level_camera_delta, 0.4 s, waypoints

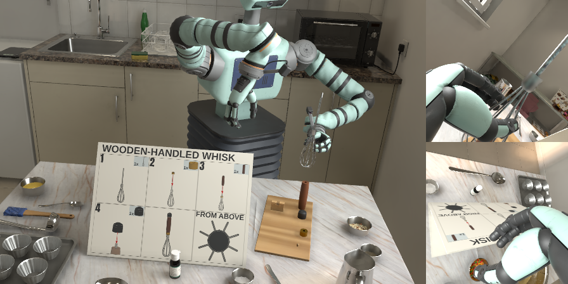R 101 420 1054, 24 93 27, -78 35 -51, 36, tips 13 15 105, 18 63 105, 3 64 105. L 351 599 1301, -69 2 -73, -73 2 69, 22, tips 14 -20 104, 17 -53 105, 4 -56 105. Base. Camera 1582, 2 42 91, 100 -5 0

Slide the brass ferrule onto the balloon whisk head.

R592511513485431512501t500500500i500500500m500500500 L499534500500500503484t500485496i500509497m500507497 B500500500
